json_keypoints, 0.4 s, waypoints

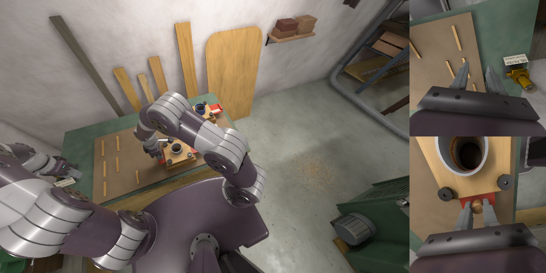R 393 86 939, 1 0 -100, -100 3 -1, 26. L 406 466 994, 0 -1 -100, 37 93 0, 40. Base. Camera 7 -23 1620, 50 -20 -84, -37 -93 0
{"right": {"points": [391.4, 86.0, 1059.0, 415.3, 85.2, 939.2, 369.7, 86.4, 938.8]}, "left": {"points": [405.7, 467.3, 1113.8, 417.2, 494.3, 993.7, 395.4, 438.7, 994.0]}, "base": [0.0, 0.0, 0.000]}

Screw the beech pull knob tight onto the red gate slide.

{"right": {"points": [391.6, 85.5, 1058.5, 398.2, 77.6, 938.5, 386.8, 94.5, 938.5]}, "left": {"points": [405.6, 467.1, 1114.0, 417.1, 494.1, 993.9, 395.3, 438.6, 994.1]}, "base": [-0.2, 0.0, 0.000]}
